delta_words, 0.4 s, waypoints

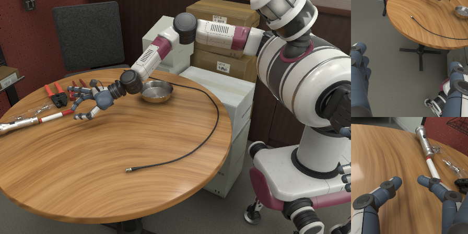R -366 653 944, -88 38 -30, -42 -28 86, 24, tips 0 -22 145, 23 103 129, 0 20 146, -23 101 130. L 360 424 469, -79 52 33, 38 -2 93, 126, tips 0 76 145, 23 -74 147, 0 -74 147, -23 -74 147. Camera 1464, 0 58 81, 100 -1 0

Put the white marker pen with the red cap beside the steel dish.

R left 3 up 13 away 15 tipaway 26 ccw 13 tipleft 5 open 5t500498500i500500500m500502500r500501499 L right 0
